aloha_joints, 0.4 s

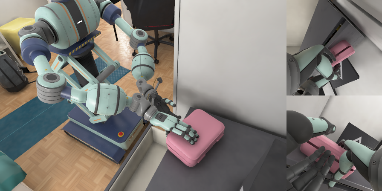R joints 82 33 -108 72 6 -41 106, 788 -230 748, 53 0 -85, 84 -14 53, 96, tips 5 -15 118, 21 130 106, 3 132 106, -13 130 104. L joints 66 -5 -92 53 -27 -36 -76, 737 -166 805, 79 -36 49, -44 22 87, 44, tips 15 -17 124, 21 -76 125, 4 -76 125, -12 -77 121. Torso joints 244. Camera 923 -615 1385, -43 57 -70, 85 51 -10
[1.144, -0.095, -1.599, 0.925, -0.476, -0.634, -1.326, 0.45, 0.015, -0.017, 0.124, 0.021, -0.076, 0.125, 0.004, -0.076, 0.125, -0.012, -0.077, 0.121, 1.440, 0.578, -1.882, 1.253, 0.105, -0.724, 1.855, 1.00, 0.005, -0.015, 0.118, 0.021, 0.130, 0.106, 0.003, 0.132, 0.106, -0.013, 0.130, 0.104, 0.244]

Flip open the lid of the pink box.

[1.125, -0.025, -1.606, 1.059, -0.472, -0.699, -1.349, 0.45, 0.015, -0.017, 0.124, 0.021, -0.075, 0.125, 0.004, -0.076, 0.125, -0.012, -0.077, 0.122, 1.454, 0.580, -1.889, 1.265, 0.148, -0.726, 1.827, 1.00, 0.005, -0.014, 0.117, 0.020, 0.125, 0.110, 0.003, 0.127, 0.110, -0.013, 0.126, 0.106, 0.244]
